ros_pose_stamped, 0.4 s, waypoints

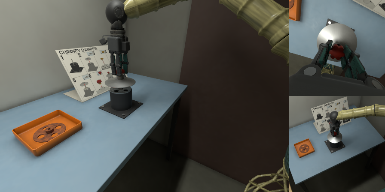R 791 -295 198, 0 0 -100, -29 -96 0, 37. Camera 570 289 375, 15 -88 -45, -98 -18 3
pose: {position: {x: 0.7912, y: -0.2946, z: 0.1976}, orientation: {x: 0.989, y: -0.148, z: 0.000, w: 0.000}}
gripper: {position: 0.0366}

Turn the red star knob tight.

pose: {position: {x: 0.7918, y: -0.2936, z: 0.1982}, orientation: {x: 0.956, y: -0.292, z: 0.000, w: 0.000}}
gripper: {position: 0.0198}
